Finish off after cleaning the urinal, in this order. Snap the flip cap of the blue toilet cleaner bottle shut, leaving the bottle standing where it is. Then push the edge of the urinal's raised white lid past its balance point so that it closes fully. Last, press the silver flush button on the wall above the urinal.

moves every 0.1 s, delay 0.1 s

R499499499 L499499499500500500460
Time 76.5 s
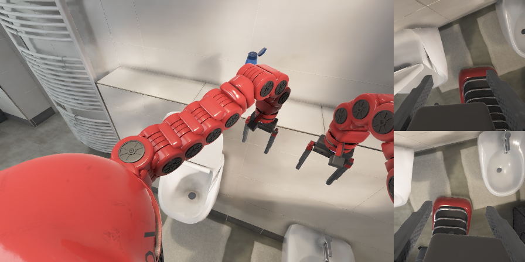C544 R591629333500600500578500438080e587563284 L554635368500600500578500438080e513569341

L501497503501500499460
L504494509501499496460
L510488519503498492460
R500499498 L515482529505497488460
L518473537509496485469
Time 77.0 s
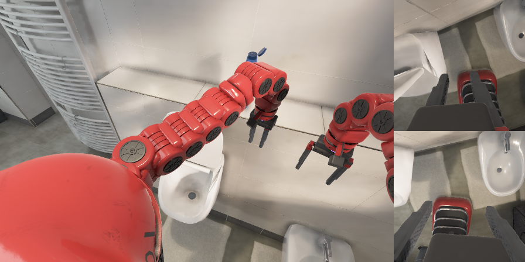C544 R591629333500600500578500438080e587563284 L556633372504600501579497439024e512569342

L518463543512495483500
L515453544515494483500
L513445544518494484500
L509440541520494487500
Re501500502 L505437537521493489500e497491496
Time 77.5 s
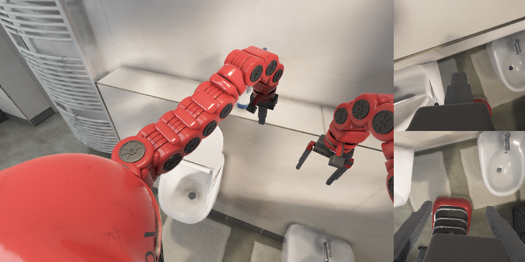C544 R591629333500600500578500438080e587563284 L562618388524595519582491443000e508566345

L503434534522492489500
L501433531522492490500
L499435528522491491500e503494491
L498435526522491491500e506496490
L497437523522491492500e511500487
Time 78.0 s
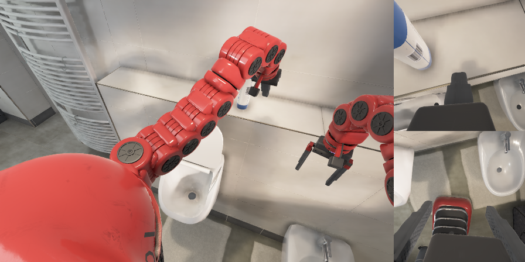C544 R591630333500600500578500438080e587564284 L563595401532583546586495449000e507562343

L495438520522491492500e516505486
L493442516522491493500e520509483
L492445513522490492500e523513480
L491453511521490493500e526516479
L492462509519491493500e527520478
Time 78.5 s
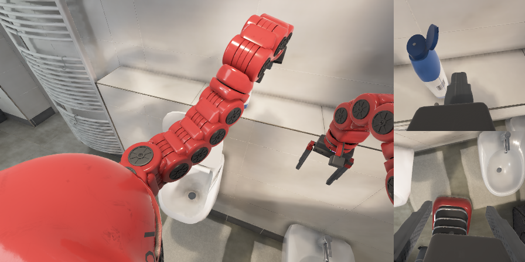C544 R591629333500600500578500438080e587563284 L561572408533562571591499459000e512563337

L494473506516492495500e525520479
L496482504513494496500e521518484
L497491502509496498500e515514489
hold
hold
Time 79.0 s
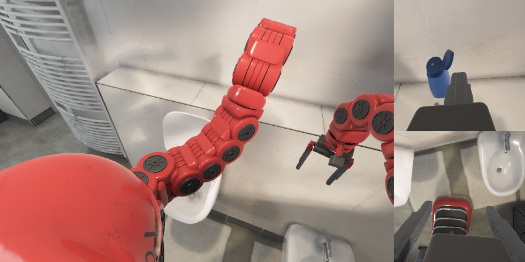C544 R591629333500600500578500438080e587563284 L559563411530546583594500466000e520569330

L499498499501499500500
hold
hold
L500500499
L503504503e505505505
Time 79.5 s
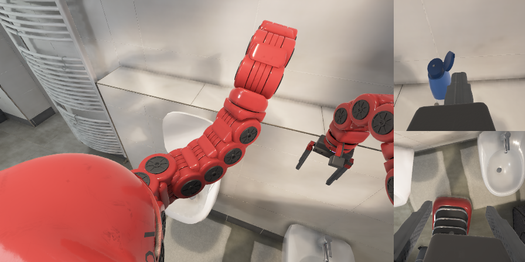C544 R592629333500600500578500438080e587563284 L560563411530545584594500467000e521570329

L507509508e509509508
L512515513
L516519517
L516521520
L513520521
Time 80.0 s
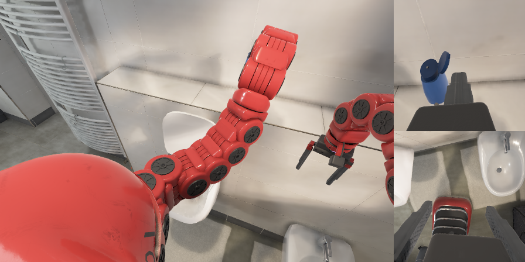C544 R591629333500600500578500438080e587563284 L563567416529545584594500467000e523573331

L508515522
L501508522
L497500519
L494491516
L493483510
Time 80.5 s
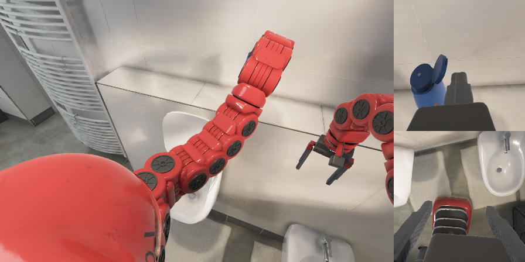C544 R591629333500600500578500438080e587563284 L565572424529546584594500467000e522574337

L491479506
L488480504
L485483503
L481487505
L479491506
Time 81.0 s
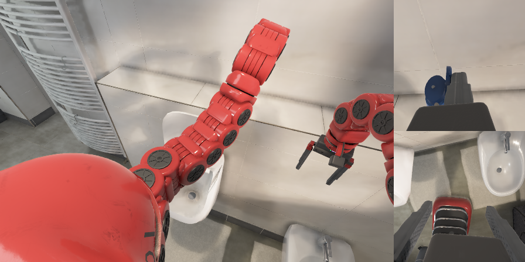C544 R591629333500600500578500438080e587563284 L562566427530545584594500467000e519569341

L478495506
L479498506
L480501505
L482505505
L488509503
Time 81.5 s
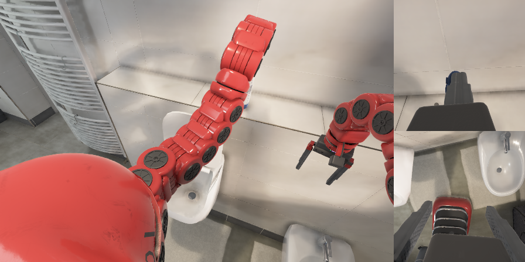C544 R591629333500600500578500438080e587563284 L554564430530545584594500467000e514569344

L494511501
L498512501
L500512501
L500515503
L501518505
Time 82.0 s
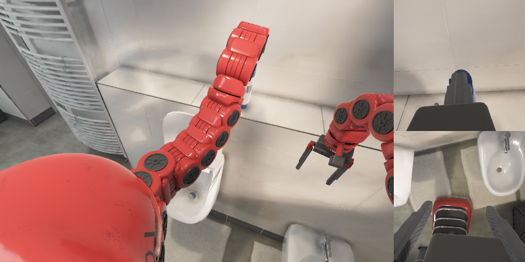C544 R592629333500600500578500438080e587564285 L552567431530544585594500467000e513573345

L500519506
hold
hold
hold
L499520505
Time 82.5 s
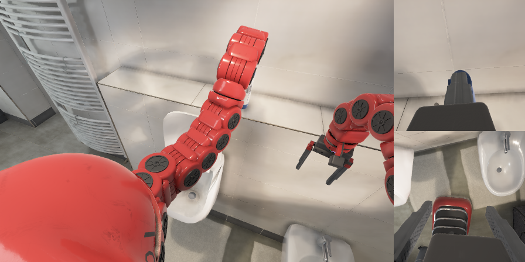C544 R592629334500600500578500438080e588564286 L553567433531541586594500466000e514575345

L500522505
hold
L499522505
hold
hold
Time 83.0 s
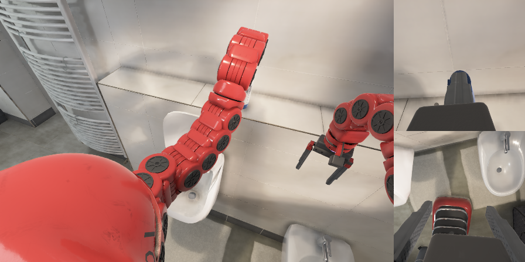C544 R592629334500600500578500438080e588564287 L553567433531540586594500466000e514576345

L499525507
L499527507
L500528507
hold
hold
L502527506
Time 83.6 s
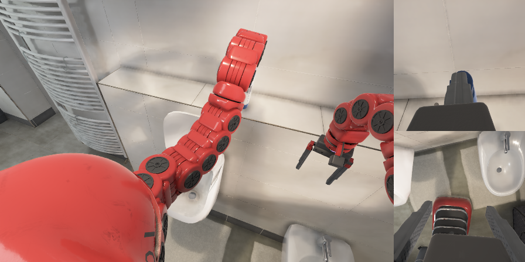C544 R592629334500600500578500438080e588564287 L553568433531539587594500467000e515577346

hold
R500501504
L501526506
L501521505
L501515503
L501508502
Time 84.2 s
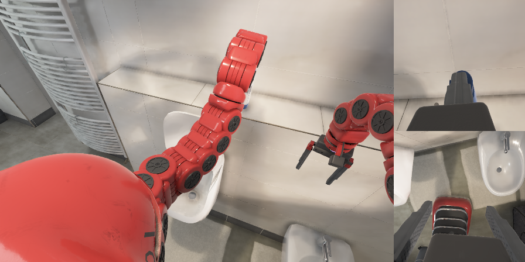C544 R592629334500600500578500438080e588564287 L553568433531539587594500467000e515577346

L500502500
L498493497
L496484494
L491474490497502501500
L483467486498504501500
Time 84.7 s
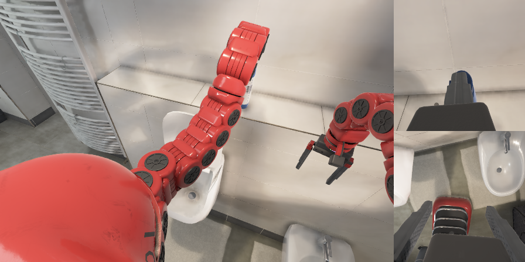C544 R592629334500600500578500438080e587563285 L552567431530544585594500467000e513572344

L468479483497509501500
L453496482495513502500
L443518483494518502500
L440533485493520503500e431522512
L442544485493521503500e426525508
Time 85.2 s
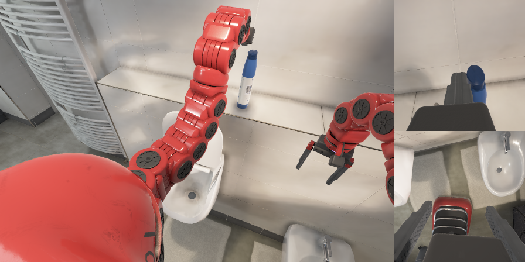C544 R591629333500600500578500438080e587563284 L540561426538549579590500457000e501568347

L445549484493521503500e427527503
L448553483494521502500e433533505
L451555483494520502500e440536506
L454559484495519502500
L456562485495518503500
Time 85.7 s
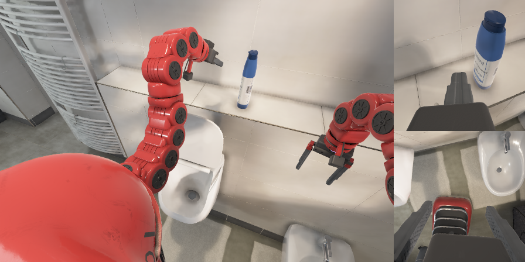C544 R592629333500600500578500438080e587563284 L520579421555556562576498435000e477579349

R500499499 L458565485496517504500
L462565486497515505500
L471564488498512506500
L480562492
L490558496499505504500
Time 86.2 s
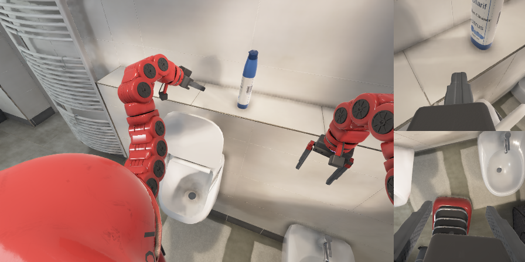C544 R592629333500600500578500438080e588563284 L504603416563561547561499420000e461595348

L497553498
L497545495
L496537489
Re500499502 L492525484500499500500e497530490
L492512480e484527492
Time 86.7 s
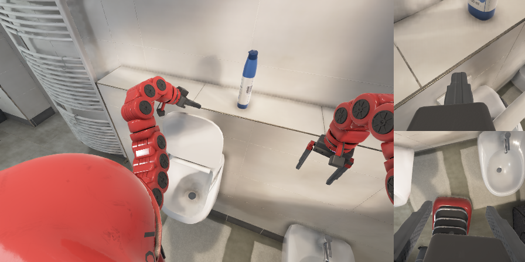C544 R592629333500600500578500438080e587563284 L501624415563564544557500418000e462609345

L492505476e474523492
L490500471500500501500e466517489
L488498464e463513484
L485498457e460511478
L484498452e459511472
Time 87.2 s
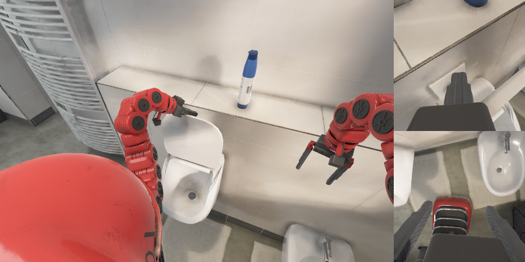C544 R592629333500600500578500438080e587563284 L497627406563564545558500419000e453618341

R500499498 L483500449e460510468
L482502448e462510466
L481504448e463509463
L480506448e462508460
L481509448e462507457
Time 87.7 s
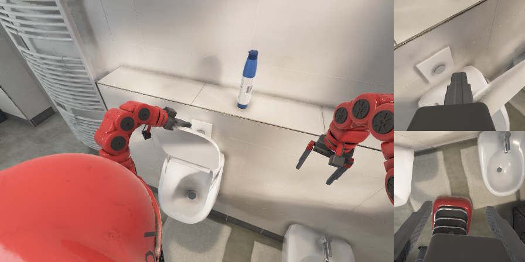C544 R592629333500600500578500438080e587563284 L491627388562564545558501419000e438622329

L481510450e462505454
L484511456e467503457
L487509465e472500462
L492506477e481498474
hold
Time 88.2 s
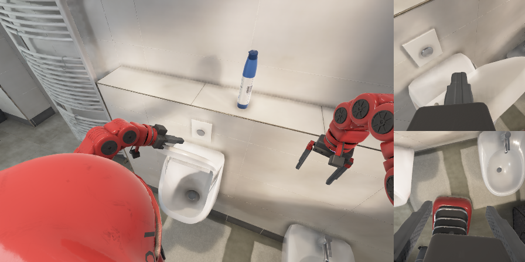C544 R592629333500600500578500438080e588564285 L484632371562564545558501419000e425624312

hold
L499499497
hold
hold
hold
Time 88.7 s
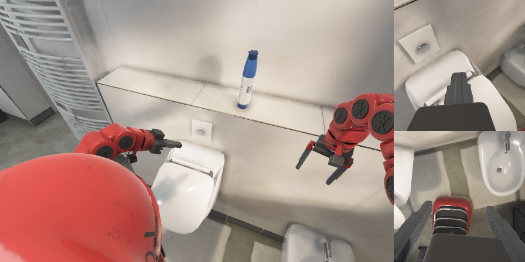C544 R592629333500600500578500438080e587564284 L483633368563564544558500418000e422623308

hold
L500498498
hold
L500497497
hold
L500498498
hold
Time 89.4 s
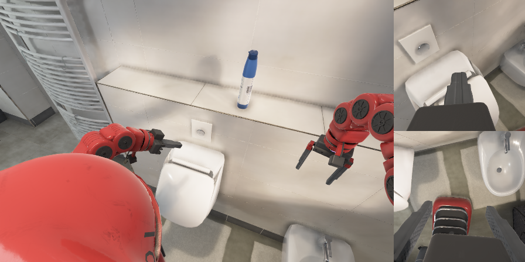C544 R592629333500600500578500438080e587564284 L483632368563564544558500418000e422623308

hold
L502504504500499500500e499499497
L504511510501496499500e500499493
L508522520502492498500e505505489
L512530529503488496500e513513488
L515540537504484496500e521520489
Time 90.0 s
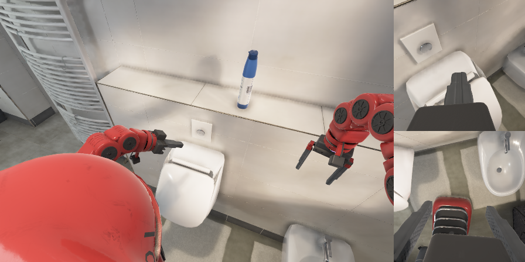C544 R592629333500600500578500438080e588564285 L484636372561563547561500421000e422623307

L517546542505482495500e525523492
L518549546506480496500
L518550547506479496500e533528500
Re500496500 L518548548507478496500e538531505
L518546549508477496500e543534509
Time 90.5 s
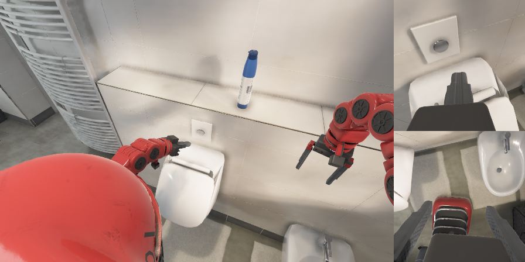C544 R592629333500600500578500438080e587564285 L491654389552557564578499437000e430631304

L517541547508478496500
L516533542508480497500
L513523533507484498500
L510517523505488499500
L506509513
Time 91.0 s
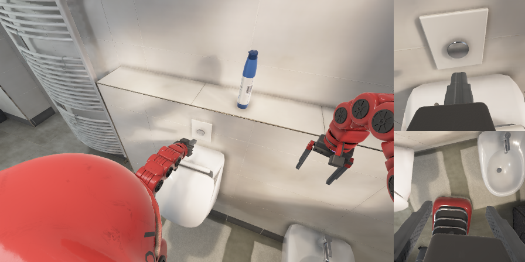C544 R592629333500600500578500438080e587562284 L496668406536548580591500459000e446643308

L503504506
hold
hold
hold
L503500505
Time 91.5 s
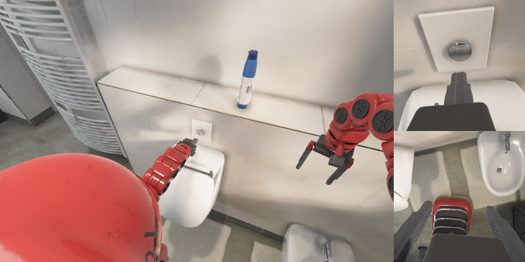C544 R592629333500600500578500438080e587563284 L498669409533547582593500463000e451646310

L506500511
L510500518
L512500523
L513498523
L511498522
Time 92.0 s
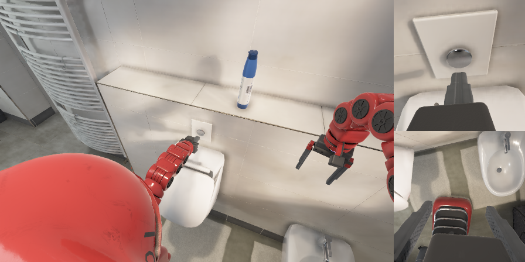C544 R592629333500600500578500438080e587563284 L501670415533547582593500463000e454646313

R500499498 L508499517
L507497515
L506497513
L506498513
L507498517
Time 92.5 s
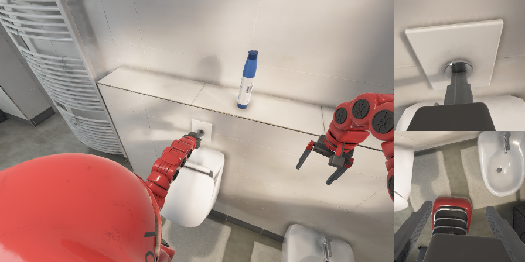C544 R592629334500600500578500438080e588563285 L503670421533547582593500463000e459645320

L507498518
L507498518
hold
L506498514
L504498509
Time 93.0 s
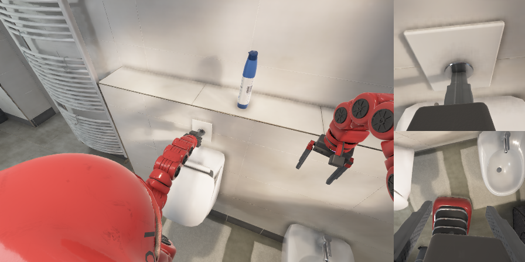C544 R592629335500600500578500438080e588563287 L504670423532549581593500463000e462645324

L502498504
L500498499
L497498490
L494498484
L493498479
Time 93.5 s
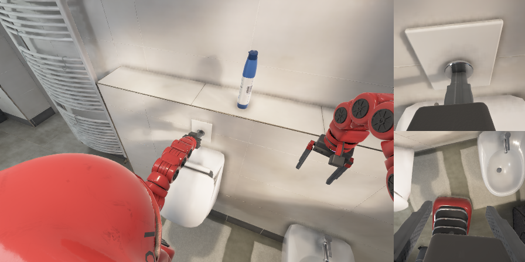C544 R592629334500600500578500438080e588562285 L503670420533547582593500463000e459645319

R499498497 L491497476
R498497496 L493496480
hold
L497499495
L500499499
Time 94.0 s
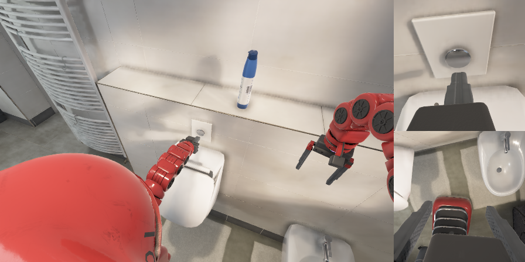C544 R592629333500600500578500438080e588563284 L500670413532547582593500463000e455647313

L501499500
R500499499
L500497498500500500540
L498495493500500500540
L495491487500500500540
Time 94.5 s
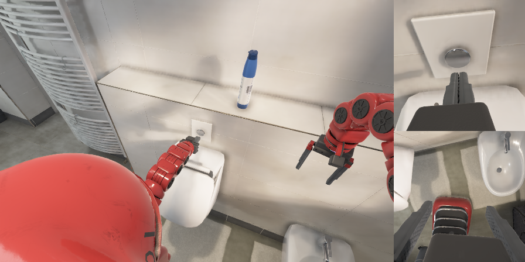C544 R592629333500600500578500438080e587563284 L500670413533547582593500463008e454646313

L491486478500500500540
L488481470500500500540
L486478465500500500536
L487477464
L488482469
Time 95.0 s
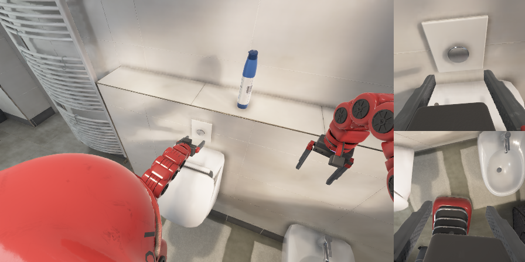C544 R592629333500600500578500438080e587563284 L497664404532547582593500463079e450645307

L491485476
L495490485
hold
hold
hold
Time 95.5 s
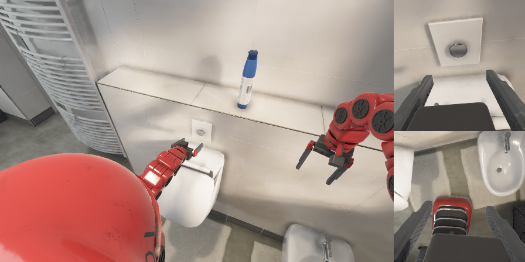C544 R592629333500600500578500438080e587563284 L494660397532547582593500463080e445643301

hold
hold
hold
hold
hold
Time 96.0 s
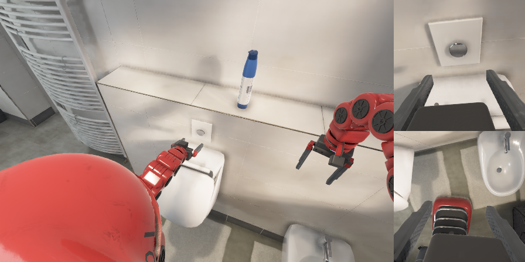C544 R592629333500600500578500438080e587563284 L494660397532547582593500463080e445643301

hold
hold
hold
hold
hold
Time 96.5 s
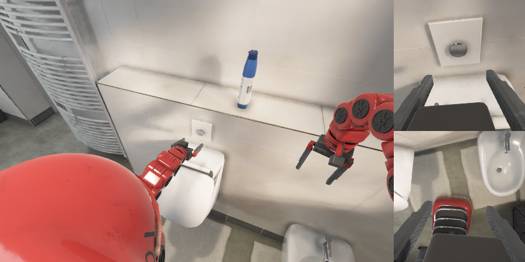C544 R592629333500600500578500438080e587563284 L494660397532547582593500463080e445643301

done
